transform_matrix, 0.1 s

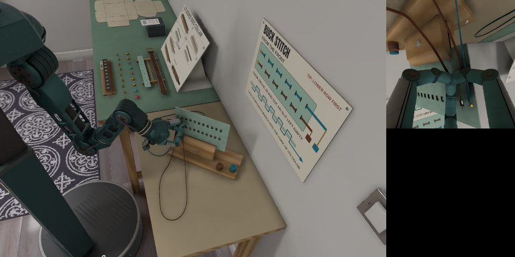R 350 -346 132, 84 -29 -46, 54 62 57, 0, tips 0 -7 136, 7 4 136, -7 4 136. Base. Camera -194 -753 889, 56 37 -74, 59 -81 4
matrix: -0.119 0.536 0.836 0.350 0.726 0.621 -0.295 -0.346 -0.677 0.572 -0.463 0.132; gripper: 0.000; thumb: 0.000 -0.007 0.136; index: 0.007 0.004 0.136; middle: -0.007 0.004 0.136
base: 0.000 0.000 0.000

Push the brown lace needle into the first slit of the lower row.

matrix: -0.119 0.514 0.849 0.354 0.727 0.627 -0.278 -0.345 -0.676 0.585 -0.449 0.136; thumb: 0.000 -0.003 0.133; index: 0.001 0.000 0.131; middle: -0.001 0.000 0.131
